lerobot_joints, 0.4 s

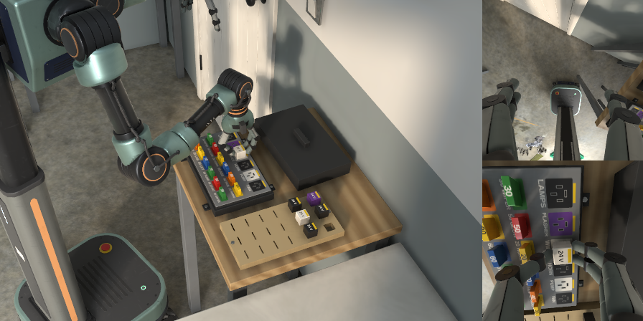R joints -4 21 109 20 -101 26, 410 -331 38, 6 -1 -100, 94 -34 6, 27, tips 0 -22 144, 12 22 147, -12 22 147. L joints 48 -20 61 -14 -111 100, 618 70 195, 0 0 -100, 0 -100 0, 126, tips 0 75 145, 12 -74 147, -12 -74 147. Torso joints 855. Base. Camera -439 -1237 1243, 48 51 -71, 73 -68 1
{"right_j1.pos": -3.5, "right_j2.pos": 21.0, "right_j3.pos": 108.7, "right_j4.pos": 20.3, "right_j5.pos": -100.6, "right_j6.pos": 26.4, "right_grip.pos": 21, "right_thumb_x.pos": 0.0, "right_thumb_y.pos": -22.1, "right_thumb_z.pos": 143.7, "right_index_x.pos": 11.5, "right_index_y.pos": 21.5, "right_index_z.pos": 146.5, "right_middle_x.pos": -11.5, "right_middle_y.pos": 21.6, "right_middle_z.pos": 146.6, "left_j1.pos": 48.4, "left_j2.pos": -19.6, "left_j3.pos": 61.3, "left_j4.pos": -13.9, "left_j5.pos": -110.8, "left_j6.pos": 99.9, "left_grip.pos": 100, "left_thumb_x.pos": 0.0, "left_thumb_y.pos": 75.1, "left_thumb_z.pos": 145.4, "left_index_x.pos": 11.5, "left_index_y.pos": -74.1, "left_index_z.pos": 146.5, "left_middle_x.pos": -11.5, "left_middle_y.pos": -74.1, "left_middle_z.pos": 146.5, "t1.pos": 855.2, "forward.pos": 0.0, "left.pos": 0.0, "turn_left.pos": 0.0}

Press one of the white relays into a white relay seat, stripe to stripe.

{"right_j1.pos": -2.9, "right_j2.pos": 29.8, "right_j3.pos": 110.1, "right_j4.pos": 29.3, "right_j5.pos": -101.2, "right_j6.pos": 29.7, "right_grip.pos": 22, "right_thumb_x.pos": 0.0, "right_thumb_y.pos": -22.1, "right_thumb_z.pos": 143.6, "right_index_x.pos": 11.5, "right_index_y.pos": 22.7, "right_index_z.pos": 146.4, "right_middle_x.pos": -11.5, "right_middle_y.pos": 22.8, "right_middle_z.pos": 146.5, "left_j1.pos": 48.3, "left_j2.pos": -19.7, "left_j3.pos": 61.3, "left_j4.pos": -14.0, "left_j5.pos": -110.8, "left_j6.pos": 100.0, "left_grip.pos": 100, "left_thumb_x.pos": 0.0, "left_thumb_y.pos": 75.2, "left_thumb_z.pos": 145.4, "left_index_x.pos": 11.5, "left_index_y.pos": -74.1, "left_index_z.pos": 146.5, "left_middle_x.pos": -11.5, "left_middle_y.pos": -74.1, "left_middle_z.pos": 146.5, "t1.pos": 855.6, "forward.pos": -0.2, "left.pos": 0.0, "turn_left.pos": 0.0}
